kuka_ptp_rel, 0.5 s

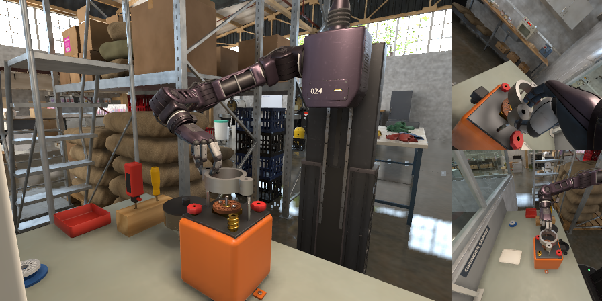R joints 55 49 -62 81 113 -68 -73, 492 -155 260, 0 18 -98, -1 98 18, 28, tips 13 20 104, 20 60 106, 5 60 105, -9 36 47, -18 35 42. Torso joints 785. Base. Camera 906 220 409, -78 -60 -18, -61 79 0

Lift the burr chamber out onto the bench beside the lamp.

PTP_REL {A1 -1.36, A2 0.72, A3 -1.02, A4 8.25, A5 -4.64, A6 8.06, A7 11.26}
GRIP(12.7)
SET_thumb({thumb_x -1.7, thumb_y -0.9, thumb_z 0.0})
